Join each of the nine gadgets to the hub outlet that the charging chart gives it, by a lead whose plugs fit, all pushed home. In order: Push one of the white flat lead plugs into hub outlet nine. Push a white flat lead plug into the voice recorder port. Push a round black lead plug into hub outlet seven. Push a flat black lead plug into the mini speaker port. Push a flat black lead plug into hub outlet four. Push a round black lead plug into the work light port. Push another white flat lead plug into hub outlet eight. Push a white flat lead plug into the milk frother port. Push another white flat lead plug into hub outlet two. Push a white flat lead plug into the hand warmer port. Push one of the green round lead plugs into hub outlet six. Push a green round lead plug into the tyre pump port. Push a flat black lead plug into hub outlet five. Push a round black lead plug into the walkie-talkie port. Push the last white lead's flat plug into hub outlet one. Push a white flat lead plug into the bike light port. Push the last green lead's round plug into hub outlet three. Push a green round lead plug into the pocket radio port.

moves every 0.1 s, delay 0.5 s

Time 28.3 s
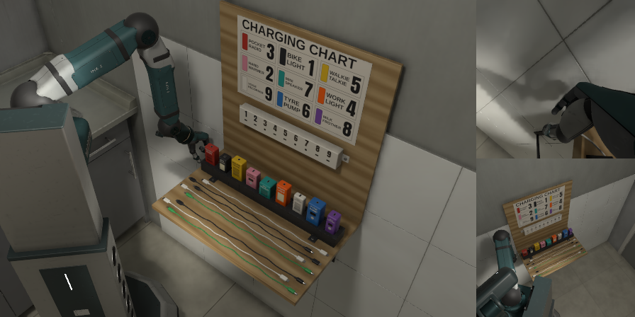C543 R468796574517598488564498576014t515527624i515567625m506544574e434656549

hold
R500500499
hold
hold
hold
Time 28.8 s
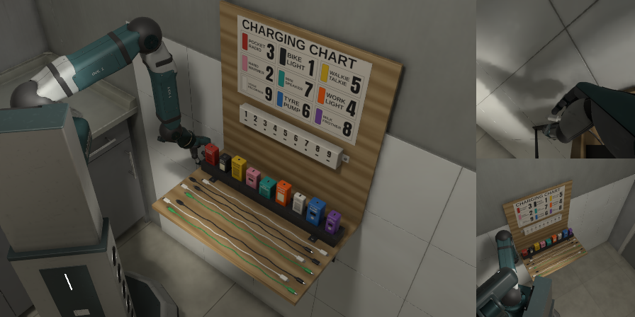C543 R469798570518597486564499577014t515527624i515567625m506544574e436658547

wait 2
R502501501497497500500
R504502501494494500500
R502502499495495500500
R500501498497497500500
R499500498
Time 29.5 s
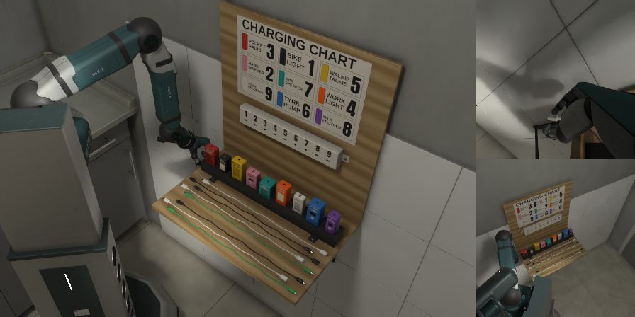C543 R469798570518597486564499576014t515527624i515567625m506544574e436658547

hold
hold
hold
hold
hold
